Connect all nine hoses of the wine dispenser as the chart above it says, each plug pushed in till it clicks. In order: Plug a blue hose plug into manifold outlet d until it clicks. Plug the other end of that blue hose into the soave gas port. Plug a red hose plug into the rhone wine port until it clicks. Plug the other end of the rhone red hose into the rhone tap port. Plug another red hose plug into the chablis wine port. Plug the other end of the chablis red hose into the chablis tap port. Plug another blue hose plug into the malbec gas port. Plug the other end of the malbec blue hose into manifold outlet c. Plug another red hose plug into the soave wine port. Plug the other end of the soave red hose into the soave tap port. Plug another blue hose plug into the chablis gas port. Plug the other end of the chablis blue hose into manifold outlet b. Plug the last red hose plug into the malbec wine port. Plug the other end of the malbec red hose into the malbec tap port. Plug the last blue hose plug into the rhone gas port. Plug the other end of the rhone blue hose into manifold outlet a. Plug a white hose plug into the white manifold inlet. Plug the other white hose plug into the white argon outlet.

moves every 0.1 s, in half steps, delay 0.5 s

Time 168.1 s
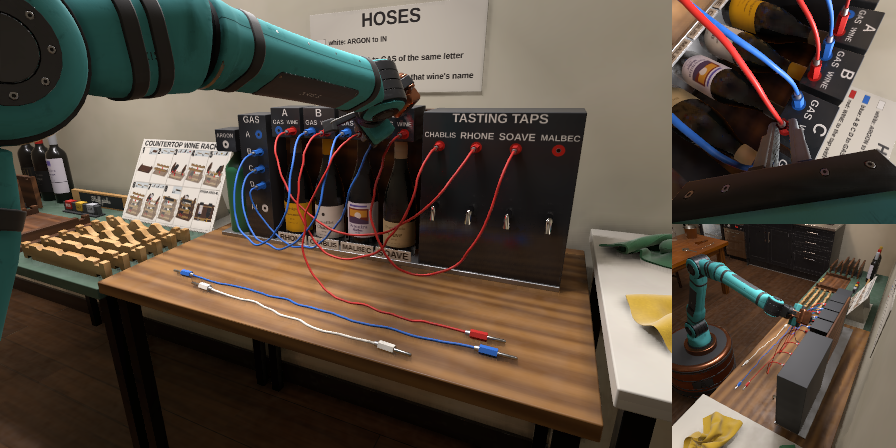C519 R511528494493541591443423530015

R477482456493500486500
R460468424487498475500
R448460398481498469500
R447460379479502464500
R455466366477508465500
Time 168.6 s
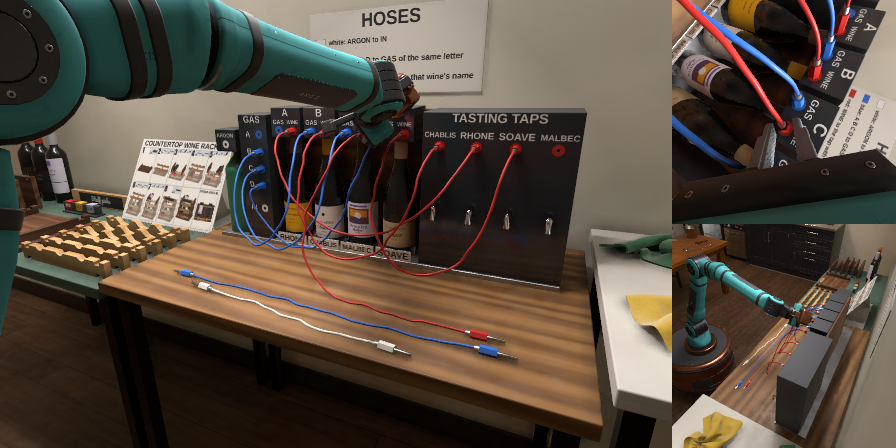C519 R511528494494540591443423530025

R476478356478518466500
R497492352479528470500
R519508353481536474500
R534520360482542478500
R548532371483546483500
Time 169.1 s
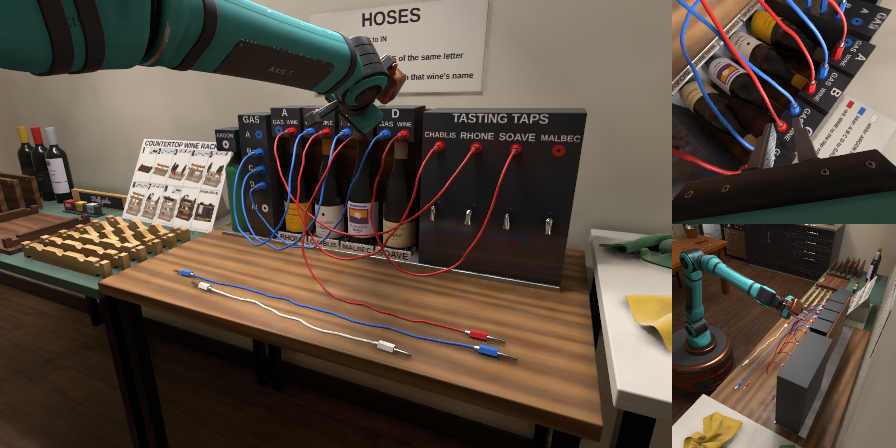C519 R504523479501548588432436536025

R556542381483548485500
R563554394484550488500
R569566405484550488500
R577578418483550489500
R583586427483550490500
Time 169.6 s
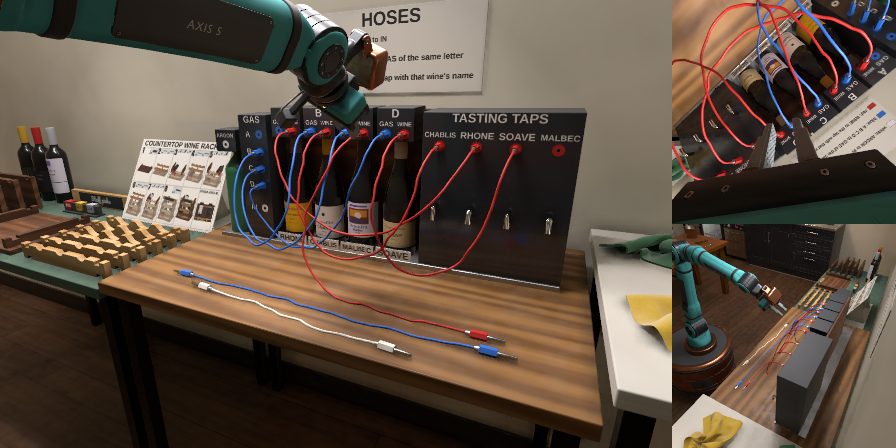C519 R505523448530558576431458559025

R588596435480550490500
R590600439480550491500
R590604442479550493500
R592604445481550495500
R592604446480550496500
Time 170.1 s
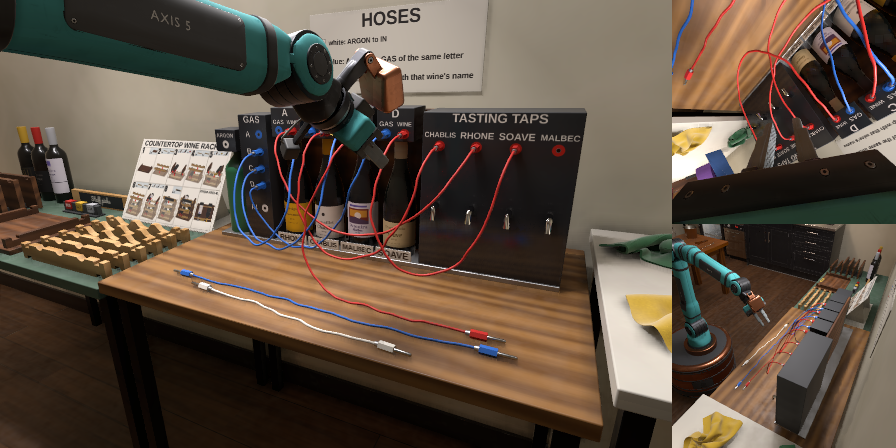C519 R516534429554561558449470581025

R590606447480550497500
R587606449480550499500
R581606453482550500500
R569606462484550500500
R553604474488552500500
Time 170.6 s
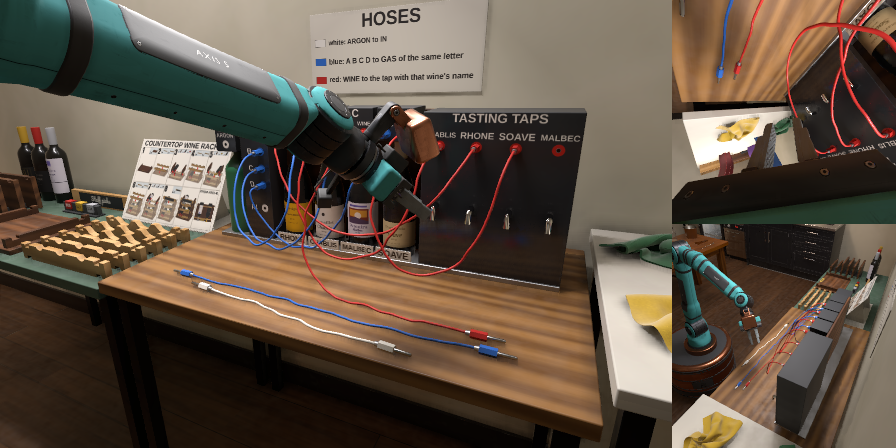C519 R534554417572564528478483596025

R535600488492550501500
R520594498494548501500
R509576504496540501500
R503558503498532501500
R501536502500522500500
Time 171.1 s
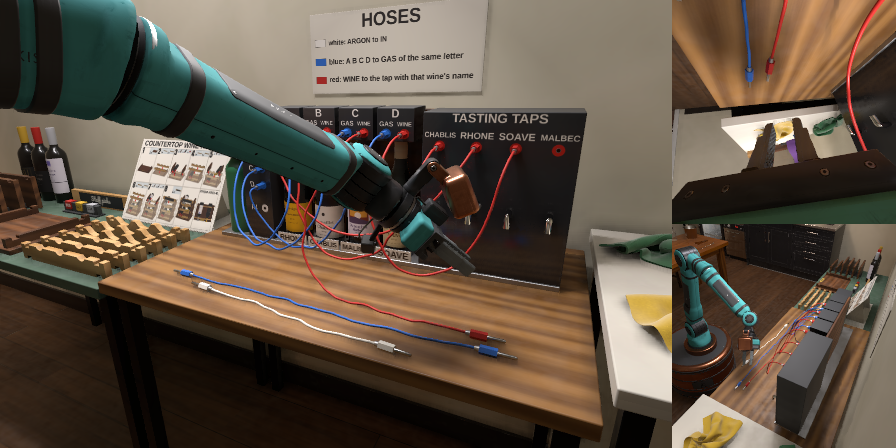C519 R551575408576565495511496599025

R500522500500514500500
hold
hold
hold
hold
